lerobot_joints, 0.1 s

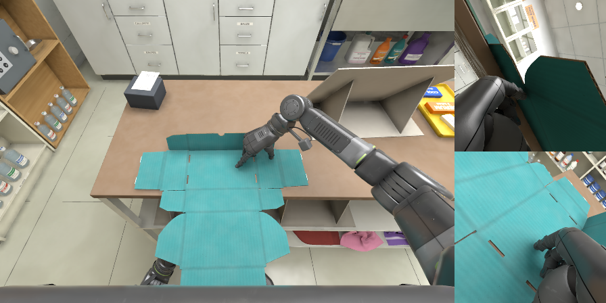R joints 48 27 -56 76 87 -78 -73, 442 -91 852, 0 0 -100, -29 96 0, 72, tips 15 -12 123, 15 107 123, 6 44 74, -10 40 66, -21 39 60. L joints -18 -2 3 57 147 -92 -67, 222 91 822, 17 -88 44, -87 -34 -35, 71, tips 15 12 123, 14 -104 124, 6 -44 74, -10 -40 66, -21 -39 60. Torso joints 372. Base. Head 0 55. Camera 62 0 1454, 57 0 -82, 0 -100 0
{"right_j1.pos": 47.5, "right_j2.pos": 27.3, "right_j3.pos": -56.4, "right_j4.pos": 76.2, "right_j5.pos": 86.7, "right_j6.pos": -77.5, "right_j7.pos": -73.1, "right_grip.pos": 75, "right_thumb_x.pos": 15.2, "right_thumb_y.pos": -12.3, "right_thumb_z.pos": 122.6, "right_index_x.pos": 15.1, "right_index_y.pos": 106.5, "right_index_z.pos": 123.2, "right_middle_x.pos": 6.1, "right_middle_y.pos": 43.8, "right_middle_z.pos": 74.1, "right_ring_x.pos": -9.8, "right_ring_y.pos": 40.1, "right_ring_z.pos": 66.4, "right_little_x.pos": -21.1, "right_little_y.pos": 38.7, "right_little_z.pos": 59.6, "left_j1.pos": -17.6, "left_j2.pos": -1.7, "left_j3.pos": 3.2, "left_j4.pos": 56.8, "left_j5.pos": 147.0, "left_j6.pos": -91.7, "left_j7.pos": -67.1, "left_grip.pos": 74, "left_thumb_x.pos": 15.0, "left_thumb_y.pos": 11.9, "left_thumb_z.pos": 123.1, "left_index_x.pos": 13.7, "left_index_y.pos": -104.3, "left_index_z.pos": 123.8, "left_middle_x.pos": 6.2, "left_middle_y.pos": -43.5, "left_middle_z.pos": 74.1, "left_ring_x.pos": -9.8, "left_ring_y.pos": -39.9, "left_ring_z.pos": 66.0, "left_little_x.pos": -21.3, "left_little_y.pos": -39.2, "left_little_z.pos": 59.6, "t1.pos": 372.4, "forward.pos": 0.0, "left.pos": 0.0, "turn_left.pos": 0.0, "pan.pos": 0.0, "tilt.pos": 55.0}

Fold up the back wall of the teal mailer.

{"right_j1.pos": 46.9, "right_j2.pos": 27.1, "right_j3.pos": -56.6, "right_j4.pos": 75.4, "right_j5.pos": 86.6, "right_j6.pos": -77.1, "right_j7.pos": -73.8, "right_grip.pos": 60, "right_thumb_x.pos": 16.0, "right_thumb_y.pos": -6.5, "right_thumb_z.pos": 123.9, "right_index_x.pos": 15.4, "right_index_y.pos": 109.1, "right_index_z.pos": 121.6, "right_middle_x.pos": 6.1, "right_middle_y.pos": 43.8, "right_middle_z.pos": 74.0, "right_ring_x.pos": -9.7, "right_ring_y.pos": 40.6, "right_ring_z.pos": 65.7, "right_little_x.pos": -20.8, "right_little_y.pos": 38.7, "right_little_z.pos": 59.6, "left_j1.pos": -23.5, "left_j2.pos": -1.5, "left_j3.pos": 2.6, "left_j4.pos": 70.9, "left_j5.pos": 146.4, "left_j6.pos": -82.2, "left_j7.pos": -65.0, "left_grip.pos": 75, "left_thumb_x.pos": 15.1, "left_thumb_y.pos": 11.6, "left_thumb_z.pos": 123.1, "left_index_x.pos": 15.6, "left_index_y.pos": -105.8, "left_index_z.pos": 123.3, "left_middle_x.pos": 6.2, "left_middle_y.pos": -43.5, "left_middle_z.pos": 74.0, "left_ring_x.pos": -9.9, "left_ring_y.pos": -39.9, "left_ring_z.pos": 66.1, "left_little_x.pos": -21.1, "left_little_y.pos": -39.2, "left_little_z.pos": 59.7, "t1.pos": 372.9, "forward.pos": -0.1, "left.pos": -0.1, "turn_left.pos": 0.0, "pan.pos": 0.0, "tilt.pos": 55.0}
